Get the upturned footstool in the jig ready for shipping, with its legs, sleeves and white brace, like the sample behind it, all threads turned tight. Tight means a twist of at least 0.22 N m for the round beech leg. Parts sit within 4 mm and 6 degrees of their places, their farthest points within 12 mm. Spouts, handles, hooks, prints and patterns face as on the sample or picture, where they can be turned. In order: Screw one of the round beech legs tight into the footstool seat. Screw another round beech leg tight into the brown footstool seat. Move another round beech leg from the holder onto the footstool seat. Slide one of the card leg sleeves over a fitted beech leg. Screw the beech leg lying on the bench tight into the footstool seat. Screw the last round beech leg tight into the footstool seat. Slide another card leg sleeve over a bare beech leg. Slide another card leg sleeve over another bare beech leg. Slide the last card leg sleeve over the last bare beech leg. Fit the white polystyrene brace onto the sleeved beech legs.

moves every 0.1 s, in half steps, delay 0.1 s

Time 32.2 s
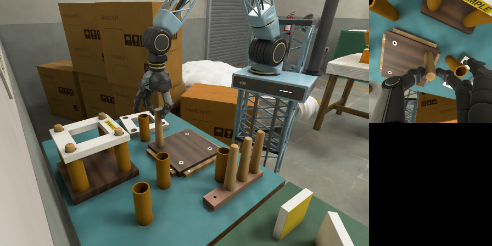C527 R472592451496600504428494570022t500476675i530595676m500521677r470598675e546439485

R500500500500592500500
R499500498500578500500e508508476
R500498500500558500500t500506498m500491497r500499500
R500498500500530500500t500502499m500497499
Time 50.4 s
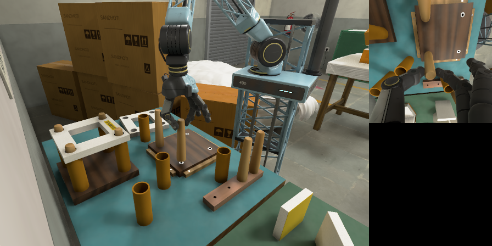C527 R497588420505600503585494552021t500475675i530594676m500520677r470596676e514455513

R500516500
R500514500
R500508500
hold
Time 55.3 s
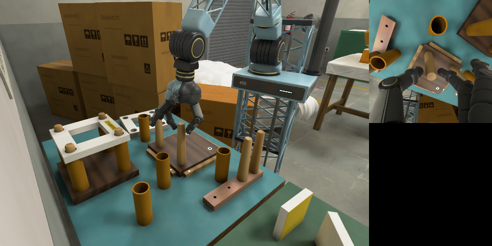C527 R497591420494600502406493532035t500470675i530606671m500528678r470606671e558438474

R500500500500408500500t500499500i500511491r500511492
R501500502500410500500i500508494
R499500503500410500500r500504497
R498498501501412497500r500502498
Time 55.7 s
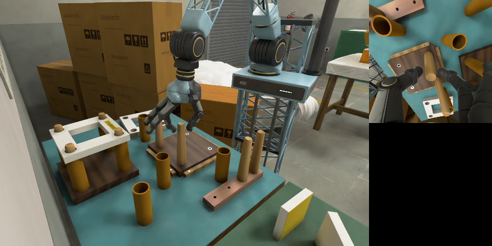C527 R497591420493600498407493464036t500469675i530623658m500529678r470622659e553437481

R500500500501412497500e460506539
R498500501500412500500
R499500503500410500500r500504496
R500500500500410500500i500500499r500505496
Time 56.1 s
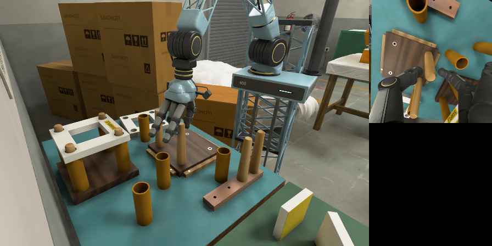C527 R497591420496600495450494414037t500469675i530624657m500529678r470621661e545438489

R500502500501410497500
R498500501501408497500i500502498
R498500501500408500500r500501499
R500500500500408500500e453520536
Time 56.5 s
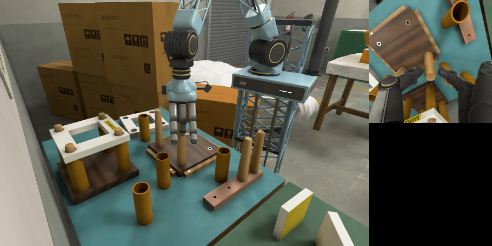C527 R497591420501600495516495402037t500469675i530621661m500529678r470625657e537441496

R499500498500406500500
R497500499501404497500
R500502500501402497500
R500500500500400500500
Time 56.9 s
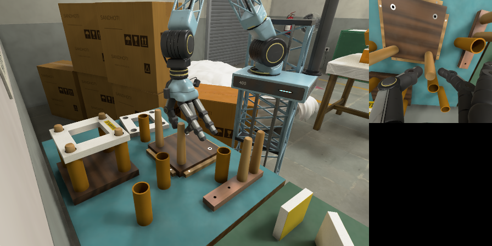C527 R497591420504600497577495437037t500469675i530623659m500529678r470625657e527446503

R500500500500400500500
R502500499500400500500i500502498
R499502498500414500500t500503500m500497500
R500500500500438500500t500506500m500493500
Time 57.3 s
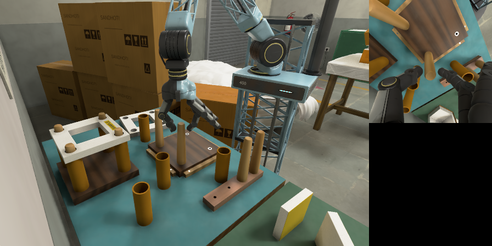C527 R497591420505600501600495507037t500469675i530623659m500529678r470625657e518452508

R502500499502464499500t500509500m500490500
R502500499500486500500t500501500m500499500
Rt500503499i500501499m500495498r500497502
Rt500506498i500497503m500491496r500493506
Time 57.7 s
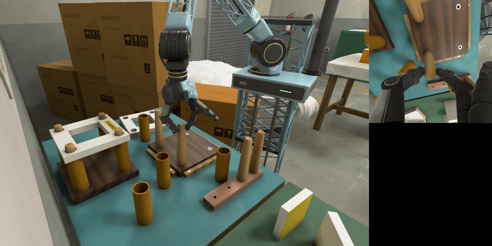C527 R497591420505600503592494538025t500474676i530622659m500522678r470625657e515455510

Rt500508498i500493506m500488496r500493506
R500500500500512500500i500491507m500490497r500492506
R500498500500532500500t500508498i500491506m500489497r500492506
R500498500500556500500i500493505r500492506
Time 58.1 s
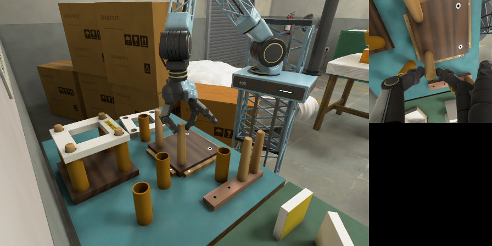C527 R497591420505600502594495535023t500475675i530616665m500521677r470617663e515454510

R500500500500580500500t500509497i500494504m500488496r500492505e527478486
R501500502500596500500i500493505r500492505
R501500502500600500500i500495503r500492505
R503500501500598500500i500498501r500492505
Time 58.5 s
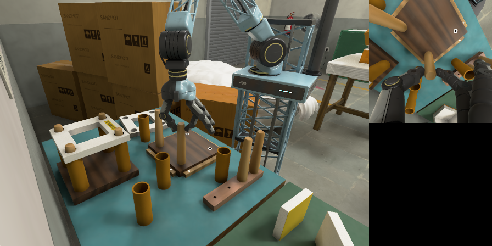C527 R497591420505600499595495471022t500475675i530606671m500521677r470606671e523448505

R503500501500598500500i500502498r500493504
R503500501500596500500
R503500501500594500500
R503500501500594500500
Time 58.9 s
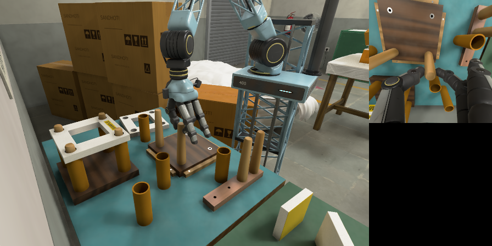C527 R497591420503600496559494419022t500475675i530601675m500521677r470599675e530444500

R503500501500594500500
R503500501501594502500
R503500501501592502500
R504500500498590501500
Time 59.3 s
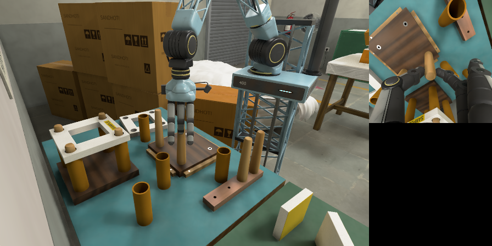C527 R497591420499600494491494401022t500475675i530601674m500521677r470598675e540440493

R504500500500590500500e534492471
R502500499500590500500
R504500498500590500500
R504500498501592502500
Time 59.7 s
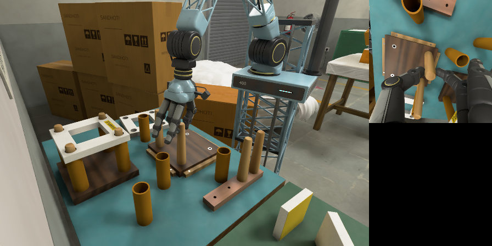C527 R496591420496600496430494429022t500475675i530601674m500521677r470598675e547438486

R504500498501592502500
R504500498500590500500
R502500499500590500500
R501500497500592500500
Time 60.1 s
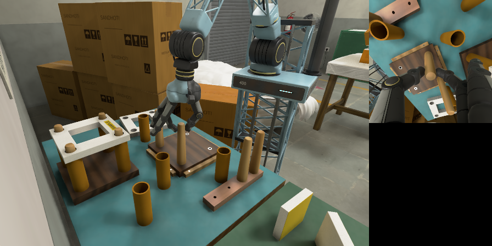C527 R497591420494600500400494498022t500476675i530601674m500521677r470598675e556438476

R503500496500594500500
R501500497500596500500e521508466
R501500497500596500500
R501500497500594500500
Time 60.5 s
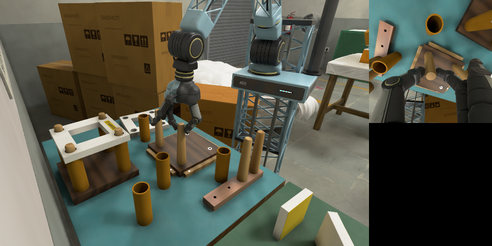C527 R497592420495600503418494557022t500476675i530601674m500521677r470598675e560439471

R501500497501596502500
R501500497500594500500
R499500498500578500500
R500500500500556500500t500505498i500505497m500491497
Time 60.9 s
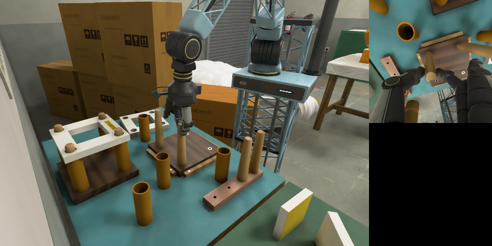C527 R497592420498600506483494598022t500476675i530601674m500521677r470598675e566441463

R502500499500526500500t500502499i500502499m500497499
R500500500500500500500t500499500i500500501m500501500
R500500500502484499500
R502500499502468499500t500499500
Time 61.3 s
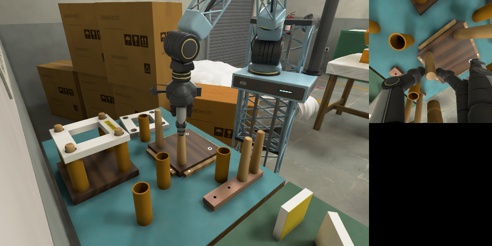C527 R497592420499600506499494600024t500475675i530602674m500523678r470598675e566442462

R500500500500438500500t500499500i500498502m500501500
R499500503500412500500t500496500i500502499m500503500r500505497
R501500502500404500500t500495500i500512492m500505500r500513492e475488538
R500500500500404500500i500517488r500516490
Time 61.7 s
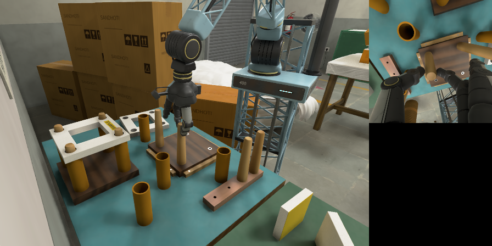C527 R497592420496600506449493586029t500473675i530601675m500525678r470601674e562440467

R500498500500404500500i500514490r500516489
R501498502500404500500t500498500i500516487r500513490
R501500502502406499500r500510492
R498500501501406497500i500510492
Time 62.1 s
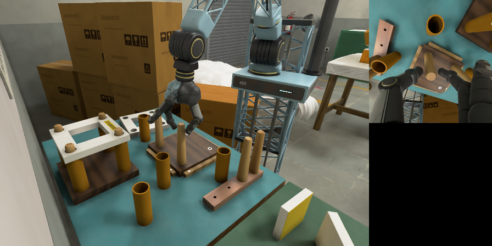C527 R497591420493600503408493539036t500470675i530613667m500529678r470618663e559438473

R500500500499408498500i500508494
R501500502500410500500i500508493
R501500502500410500500i500504496r500501499
R498500501499408498500
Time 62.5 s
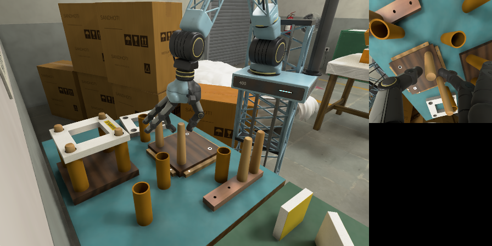C527 R497592420493600498408493462037t500469675i530623658m500529678r470624658e552438482

R498500501499408498500
R499500503500408500500
R501500502502410499500e457508538
R500500500502410499500
